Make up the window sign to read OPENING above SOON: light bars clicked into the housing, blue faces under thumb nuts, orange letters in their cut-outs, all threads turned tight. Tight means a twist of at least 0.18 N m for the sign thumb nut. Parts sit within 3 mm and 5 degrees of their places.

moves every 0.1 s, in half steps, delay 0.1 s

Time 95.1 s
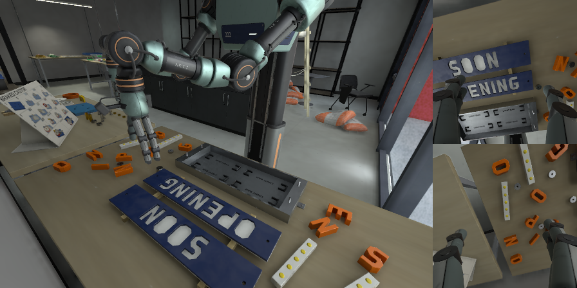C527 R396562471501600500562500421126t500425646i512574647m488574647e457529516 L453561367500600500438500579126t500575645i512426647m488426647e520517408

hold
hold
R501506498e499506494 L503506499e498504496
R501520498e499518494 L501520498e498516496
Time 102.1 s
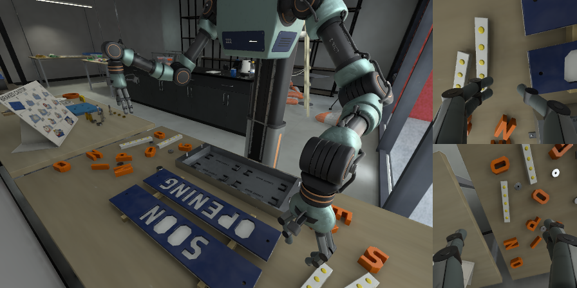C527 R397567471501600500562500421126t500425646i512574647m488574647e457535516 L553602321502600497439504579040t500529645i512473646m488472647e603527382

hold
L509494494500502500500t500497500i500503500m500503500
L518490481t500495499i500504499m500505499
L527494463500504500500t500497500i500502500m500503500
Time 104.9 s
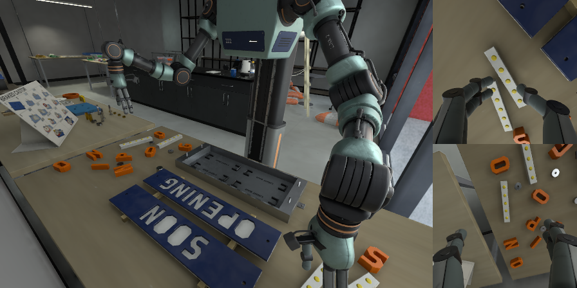C527 R397567471500600500562500421126t500425646i512574647m488574647e457535516 L552601304500600496503504600040t500529646i512472647m488472647e592525374

L497498498500596500500
L497498498500594500500
L496498499500594500500
L496498499500596500500
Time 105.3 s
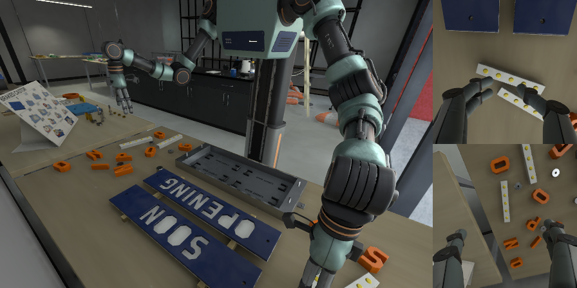C527 R397567471501600500562500421126t500425646i512574647m488574647e457535516 L551601304498600497567504574040t500529646i512472647m488472647e591525374

L496498499500596500500
L497498501500596500500
L496498499500596500500
L497500498500596500500
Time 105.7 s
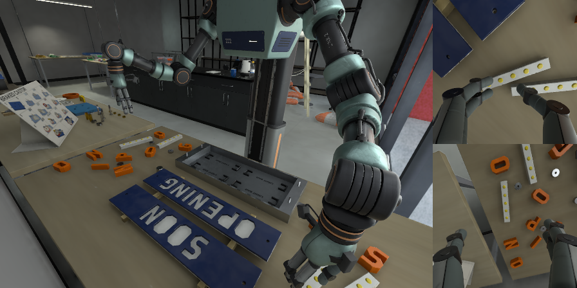C527 R397567471500600500562500421126t500425646i512574647m488574647e457535516 L550601303496600500599504511040t500529646i512472647m488472647e588524373

L497498498500596500500
L498498499500592500500
L497500501500586500500
L497500501500564500500
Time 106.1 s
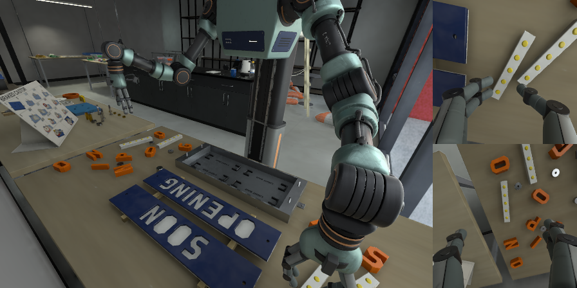C527 R397567471500600500562500421126t500425646i512574647m488574647e457535516 L549601302497600503583504444040t500529646i512472647m488472647e584524371

L499498502497542501500
L501498503497522501500
hold
hold
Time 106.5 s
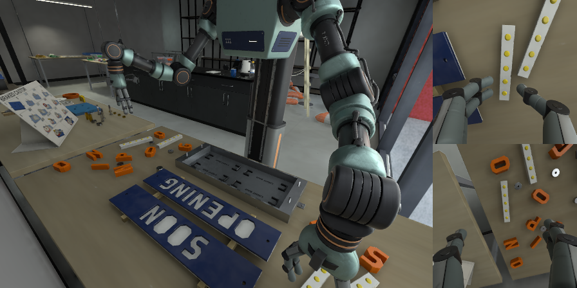C527 R397567471501600500562500421126t500425646i512574647m488574647e457535516 L549602302498600503558503419040t500529646i512472647m488472647e583524371

hold
L511492509t500497499i500502499m500502499
L523490520500500500500t500492498i500506498m500506498
L543494533t500497499i500503499m500503499
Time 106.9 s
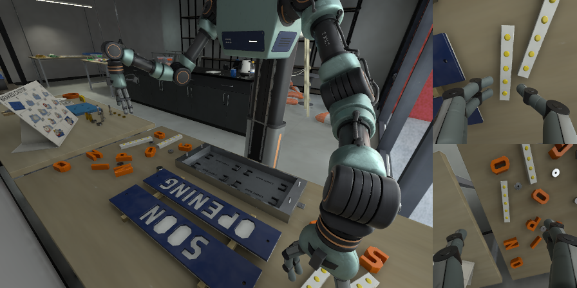C527 R397567471501600500562500421126t500425646i512574647m488574647e457535516 L550601303498600503558503419039t500528646i512473647m488473647e584524371

L553498540t500493498i500506499m500506499
L546502536t500502501i500499501m500499501
L528502523
L511500512
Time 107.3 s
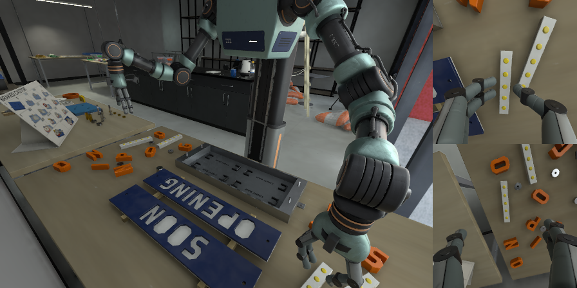C527 R397567471500600500562500421126t500425646i512574647m488574647e457535516 L559601309498600502558503419028t500522644i512478646m488478645e599523375

L502498504
hold
hold
L502506504
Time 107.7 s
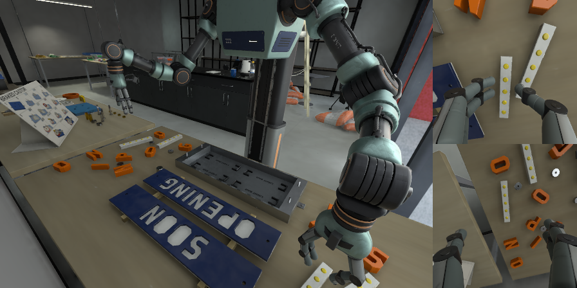C527 R397567471501600500562500421126t500425646i512574647m488574647e457535516 L560602311498600503558503419033t500525645i512475646m488475646e601523376

L502514504500498500500
L502524504
L501530503
L499534504
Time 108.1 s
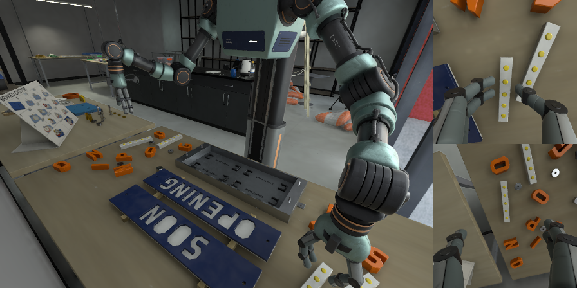C527 R397567471500600500562500421126t500425646i512574647m488574647e457535516 L561606311498600503559504420033t500525645i512475646m488475646e598525376

L501532503
L502524504500500500500
L502512501
L501504503
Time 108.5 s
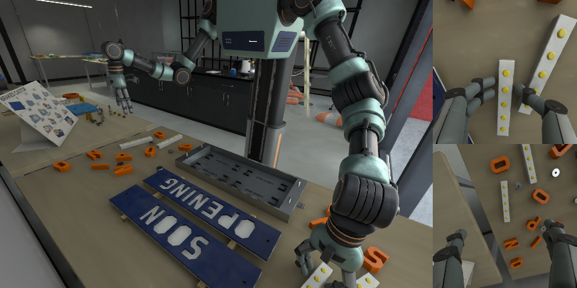C527 R397567471500600500562500421126t500425646i512574647m488574647e457535516 L561612311498600503559504419033t500525645i512475646m488475646e595527377

hold
hold
hold
Lt500495500i500505500m500504500
hold
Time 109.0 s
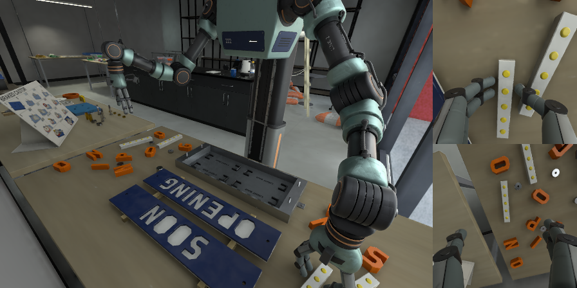C527 R397567471500600500562500421126t500425646i512574647m488574647e457535516 L560613311498600503559504419032t500525645i512476647m488476646e594527377

L502498501i500505500m500505500
Lt500495500i500505500m500505500
Li500505500m500504500
Lt500501500i500501500m500505500
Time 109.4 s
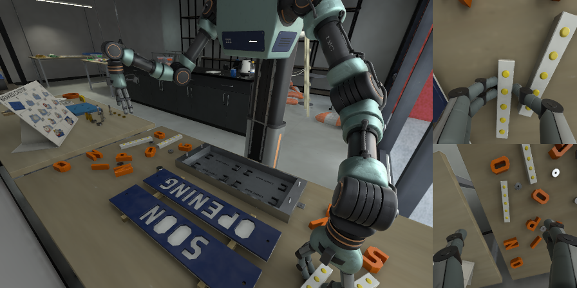C527 R397567471500600500562500421126t500425646i512574647m488574647e457535516 L561613311498600503559504419022t500520646i512481647m488481647e594527377

Lt500494497i500505498m500504498
Lt500481492i500514495m500513495
Lt500469484i500523490m500521490
Lt500468483i500525489m500524490
Lm500524489
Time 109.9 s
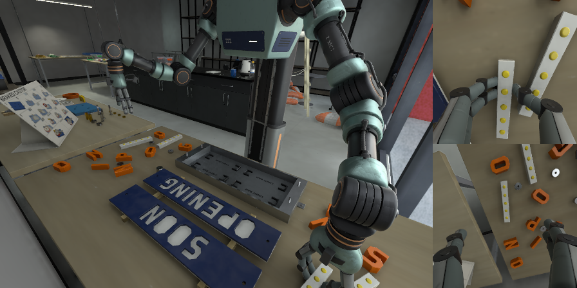C527 R397567471500600500562500421126t500425646i512574647m488574647e457535516 L561613311498600503559504419018t500517644i512482646m488482646e594527377

Li500526488
L501498503
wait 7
L501484503
L501456503
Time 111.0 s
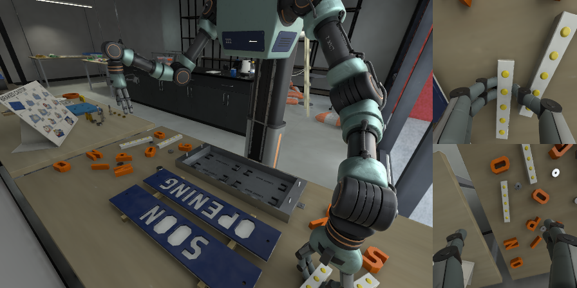C527 R397567471501600500562500421126t500425646i512574647m488574647e457535516 L560612311498600503559504420018t500517644i512482646m488482646e595527377

L499426512500514500500
L496400531500538500500
L485406565500556500500
L476442600500560500500
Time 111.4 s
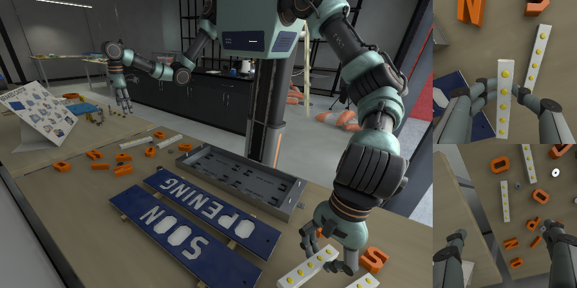C527 R397567471501600500562500421126t500425646i512574647m488574647e457535516 L560596315499600503544503410018t500517644i512482646m488482646e605522376

L471474623502560501500
L468490630502562501500
L470496627502560501500
L468498630502560501500
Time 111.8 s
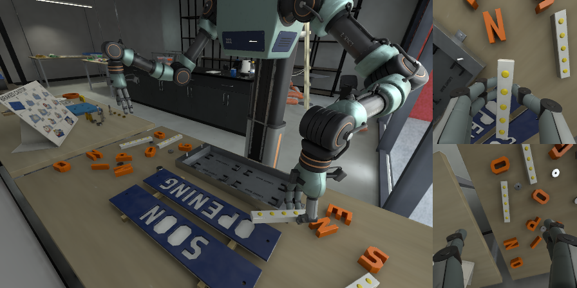C527 R397567471501600500562500421126t500425646i512574647m488574647e457535516 L553591341500600503499503400018t500517644i512482646m488482646e618517381

L469500629502560501500
L470504627500560500500
L474522615500556500500
L479552592500546500500
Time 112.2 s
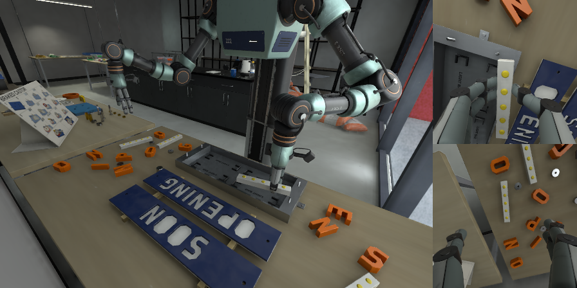C527 R397567471500600500562500421126t500425646i512574647m488574647e457535515 L546594371501600502451503413018t500517644i512482646m488482646e618531402

L486564560503532499500
L493558529503516499500
L499538504
hold
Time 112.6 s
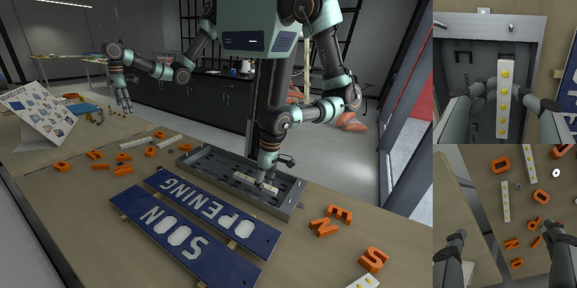C527 R397567471501600500562500421126t500425646i512574647m488574647e457535515 L544605379502600503439504421018t500517644i512482646m488482646e611540417

L503502499
hold
hold
L503510502
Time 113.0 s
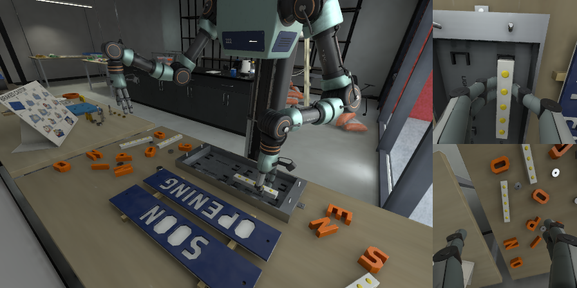C527 R397567471500600500562500421126t500425646i512574647m488574647e457535515 L544606378502600503439504421018t500517644i512482646m488482646e611540417

L504524501
L503528502
L502522501
L502520501498500499500
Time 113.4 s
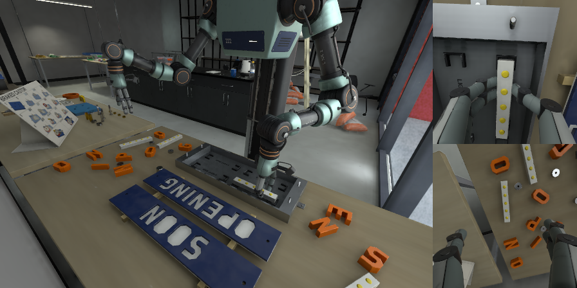C527 R397567471501600500562500421126t500425646i512574647m488574647e457535515 L545611378502600504439504421018t500517644i512482646m488482646e610540419

L502518501
hold
hold
L502512501
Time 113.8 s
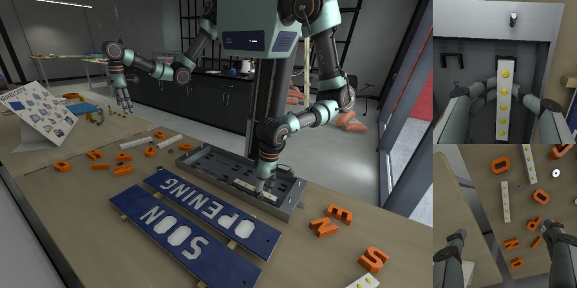C527 R397567471500600500562500421126t500425646i512574647m488574647e457535515 L545612378503600502439504421018t500517644i512483646m488483645e609541420

hold
hold
L502516501
L502520501
hold
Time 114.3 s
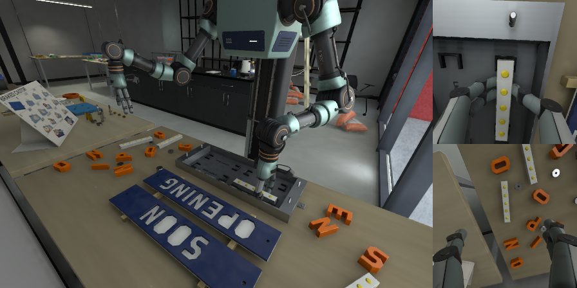C527 R397567471500600500562500421126t500425646i512574647m488574647e457535515 L545613378503600502439504421018t500517644i512482646m488482645e608541420

hold
hold
L501510503t500484494i500513496m500513496
L501502503t500501500i500501500m500501500
L502500501t500501500i500499500m500499500
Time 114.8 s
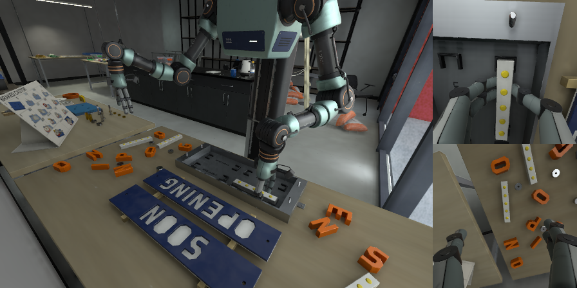C527 R397567471500600500562500421126t500425646i512574647m488574647e457535515 L545613378503600502439504421018t500517644i512482646m488482645e608541420

Lt500502500i500498500m500498500
L501496503t500503500i500497500m500497500
L501488503t500508500i500493500m500493500
L502468501t500509500i500493500m500493500
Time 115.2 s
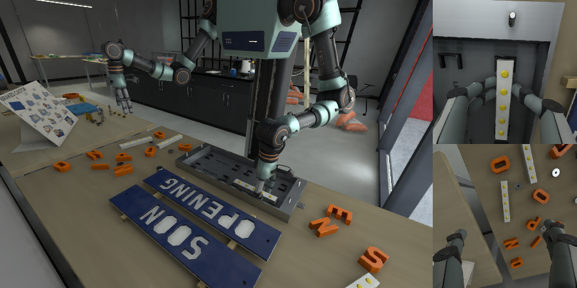C527 R397567471501600500562500421126t500425646i512574647m488574647e457535515 L545612378503600503439504421025t500521644i512478646m488478646e609541420

L504446498499498502500t500507501i500495500m500495501
L508422484499490502500
L518410466500478500500
L531430436500468500500
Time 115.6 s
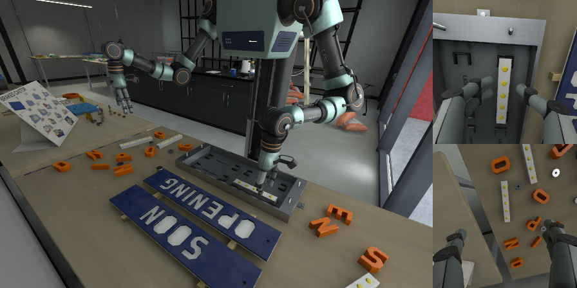C527 R397567471501600500562500421126t500425646i512574647m488574647e457535515 L545601377502600502442503419039t500528645i512473646m488472647e614538414

L540460409502462501500
L545484393503460499500
L547494390500460500500
L545496393499460502500
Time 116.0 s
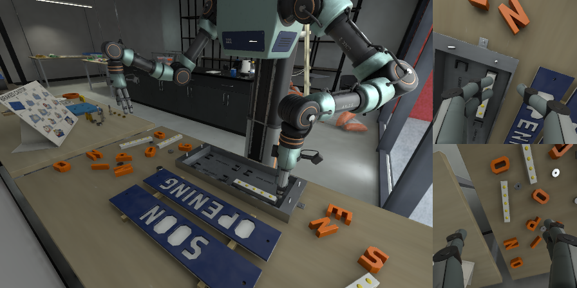C527 R397567471501600500562500421126t500425646i512574647m488574647e457535515 L553592359502600503465504406040t500529645i512472646m488472647e623518388

L547496394500460500500
L546498391498460499500
L544498395497460501500
L545500393497460501500
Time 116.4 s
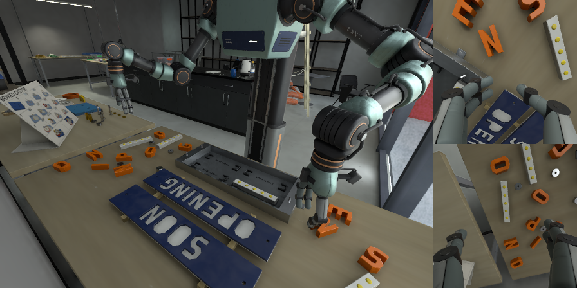C527 R397567471501600500562500421126t500425646i512574647m488574647e457535516 L562591335501600504495504400040t500529645i512472646m488472647e623507377

L546506396498460499500
L542526405498462499500
L533542421498466499500
L522546450498474499500
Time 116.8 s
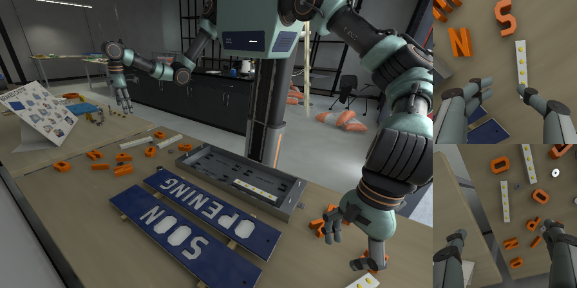C527 R397567471500600500562500421126t500425646i512574647m488574647e457535516 L573595309499600503528504404040t500529645i512472646m488472647e610515373

L511536476498484499500
L504518493498492499500
L501504503
hold
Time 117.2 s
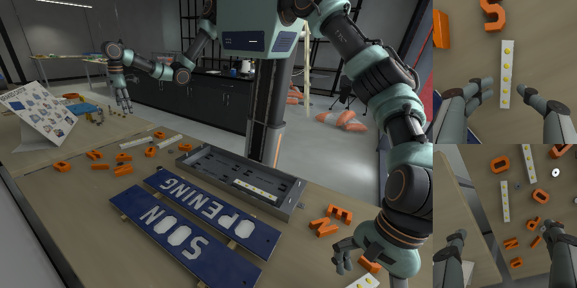C527 R397567471500600500562500421126t500425646i512574647m488574647e457535516 L575602304499600503539504408040t500529645i512472646m488472647e604518372

hold
L501498503
hold
L501502503
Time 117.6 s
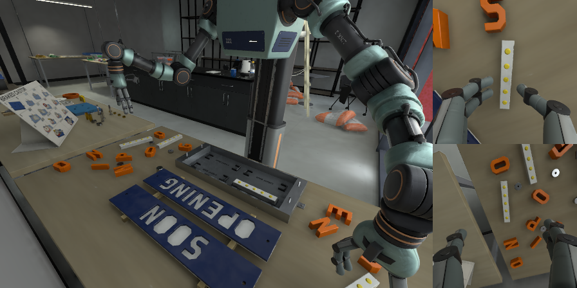C527 R397567471500600500562500421126t500425646i512574647m488574647e457535516 L575602304499600503539503408040t500529645i512472646m488472647e604518373

L501510503
L501520503
L501528503
L501532503
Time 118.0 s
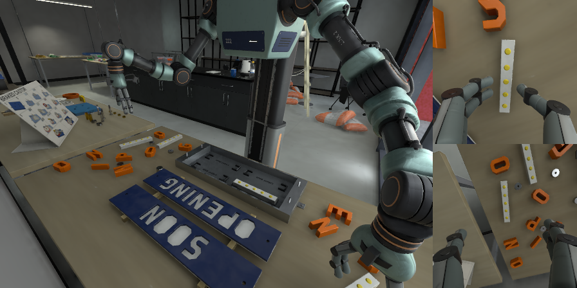C527 R397567471500600500562500421126t500425646i512574647m488574647e457535516 L575606304499600503539503408040t500529645i512472646m488472647e600520373

L501532503
L502526501
L501518503
L501508503
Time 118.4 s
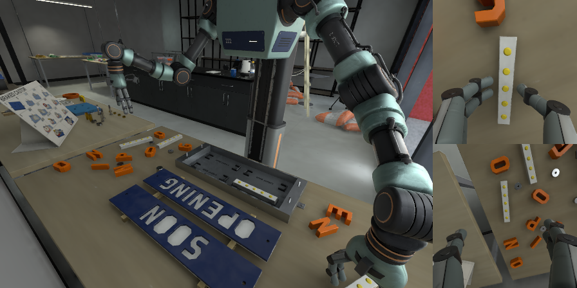C527 R397567471500600500562500421126t500425646i512574647m488574647e457535516 L575613304499600503539503408040t500529645i512472646m488472647e595522373

L501502503
hold
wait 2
Lt500495500i500504500m500505500
L501496503
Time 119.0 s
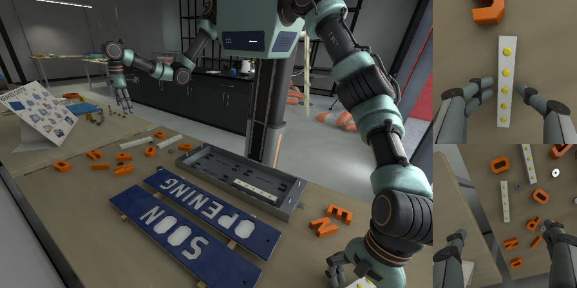C527 R397567471500600500562500421126t500425646i512574647m488574647e457535516 L575613304499600503539503408040t500529645i512472646m488472647e595523373

Lt500495500i500504500m500505500
L501496503t500495500i500504500m500505500
Lt500495500i500504500m500505500
Lt500495500i500504500m500505500
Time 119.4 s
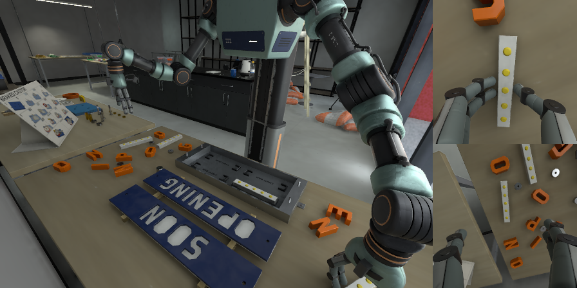C527 R397567471500600500562500421126t500425646i512574647m488574647e457535516 L575613304499600503539503408027t500522645i512477646m488479647e595523373

Lt500495500i500504500m500505500
Lt500501500i500504500m500501500
Lt500499499i500499500m500501499
Lt500487495i500508497m500511496
Lt500474488i500517493m500520492
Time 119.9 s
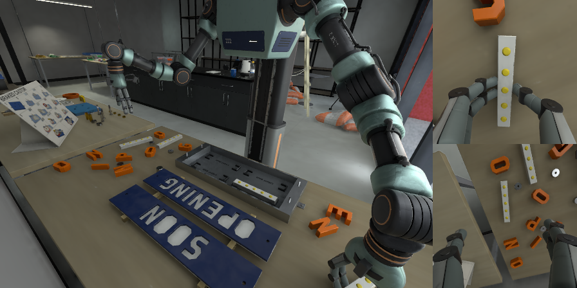C527 R397567471500600500562500421126t500425646i512574647m488574647e457535516 L575613304499600503539503408022t500520645i512480646m488481647e595523373

L499494502t500467482i500525489m500526488
L499470502t500469483m500526488
L499440504500502500500
L499418519500512500500
